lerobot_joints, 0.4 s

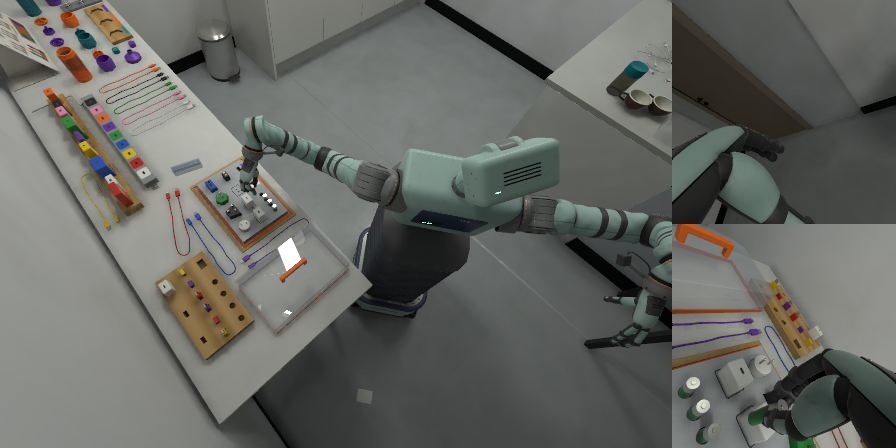R joints -28 32 97 111 130 -132 21, 75 -625 125, 0 0 -100, 95 -31 0, 6, tips 13 29 105, 20 47 105, 5 49 106. L joints -13 93 72 127 139 -117 78, 351 370 306, 0 0 -100, -100 0 0, 81, tips 13 10 103, 18 -89 104, 3 -90 105. Torso joints 165. Base. Camera 591 -296 1019, -44 -3 -90, -18 98 6
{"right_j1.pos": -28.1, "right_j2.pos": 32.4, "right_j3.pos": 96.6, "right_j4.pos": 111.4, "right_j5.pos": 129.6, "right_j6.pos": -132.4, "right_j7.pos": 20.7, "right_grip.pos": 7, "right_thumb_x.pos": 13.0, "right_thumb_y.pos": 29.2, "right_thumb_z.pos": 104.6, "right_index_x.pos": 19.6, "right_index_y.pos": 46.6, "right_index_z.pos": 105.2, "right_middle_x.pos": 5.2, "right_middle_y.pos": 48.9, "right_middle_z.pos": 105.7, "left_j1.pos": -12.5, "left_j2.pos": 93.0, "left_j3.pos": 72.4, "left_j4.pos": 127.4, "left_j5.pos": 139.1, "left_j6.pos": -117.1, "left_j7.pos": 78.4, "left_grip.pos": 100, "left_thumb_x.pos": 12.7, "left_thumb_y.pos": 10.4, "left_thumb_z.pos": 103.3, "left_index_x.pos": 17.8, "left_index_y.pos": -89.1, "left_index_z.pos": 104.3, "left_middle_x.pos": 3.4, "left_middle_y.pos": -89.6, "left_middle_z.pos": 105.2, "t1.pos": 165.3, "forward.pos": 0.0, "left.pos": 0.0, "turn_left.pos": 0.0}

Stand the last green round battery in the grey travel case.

{"right_j1.pos": -29.8, "right_j2.pos": 28.6, "right_j3.pos": 96.4, "right_j4.pos": 106.1, "right_j5.pos": 136.0, "right_j6.pos": -135.2, "right_j7.pos": 7.1, "right_grip.pos": 0, "right_thumb_x.pos": 13.9, "right_thumb_y.pos": 40.4, "right_thumb_z.pos": 101.2, "right_index_x.pos": 18.5, "right_index_y.pos": 41.5, "right_index_z.pos": 103.2, "right_middle_x.pos": 4.5, "right_middle_y.pos": 42.2, "right_middle_z.pos": 102.8, "left_j1.pos": -12.5, "left_j2.pos": 93.0, "left_j3.pos": 72.4, "left_j4.pos": 127.4, "left_j5.pos": 139.2, "left_j6.pos": -117.1, "left_j7.pos": 78.4, "left_grip.pos": 100, "left_thumb_x.pos": 12.7, "left_thumb_y.pos": 10.4, "left_thumb_z.pos": 103.3, "left_index_x.pos": 17.8, "left_index_y.pos": -89.1, "left_index_z.pos": 104.3, "left_middle_x.pos": 3.4, "left_middle_y.pos": -89.6, "left_middle_z.pos": 105.2, "t1.pos": 165.1, "forward.pos": 0.0, "left.pos": -0.3, "turn_left.pos": 0.0}
